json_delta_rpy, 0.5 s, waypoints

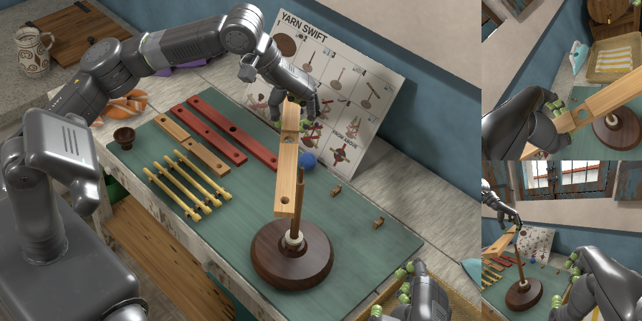R 385 -387 324, 13 69 -71, 94 14 31, 33, tips 15 13 110, 15 80 110, 7 43 74, -10 40 66, -21 39 60. L 545 -34 345, -5 -4 -100, -65 76 1, 30, tips 15 -22 124, 23 -67 125, 7 -67 125, -10 -43 56, -22 -42 50. Base. Camera -108 -576 1119, 48 50 -72, 73 -69 0

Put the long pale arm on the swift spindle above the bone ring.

{"right": {"position": {"x": -0.2, "y": 0.0, "z": -0.1}, "thumb": {"thumb_x": -0.5, "thumb_y": -0.8, "thumb_z": 0.4}, "index": {"index_x": 0.7, "index_y": 0.3, "index_z": 0.5}, "middle": {"middle_x": 0.0, "middle_y": 0.7, "middle_z": -0.7}, "ring": {"ring_x": 0.1, "ring_y": -0.4, "ring_z": -0.6}, "little": {"little_x": 0.2, "little_y": 0.1, "little_z": 0.0}}, "left": {"position": {"x": -14.2, "y": -55.7, "z": -4.4}, "rotation": {"roll": -0.7, "pitch": 0.6, "yaw": -7.0}, "grip": 0.16, "thumb": {"thumb_x": 3.2, "thumb_y": -28.2, "thumb_z": -8.7}, "index": {"index_x": -1.8, "index_y": 14.5, "index_z": -4.4}, "middle": {"middle_x": -1.1, "middle_y": 12.9, "middle_z": -5.1}, "ring": {"ring_x": -0.1, "ring_y": -0.2, "ring_z": 0.0}, "little": {"little_x": 0.7, "little_y": 0.8, "little_z": 0.6}}, "base": {"forward": -0.1, "left": -0.1, "turn_left": 0.0}}
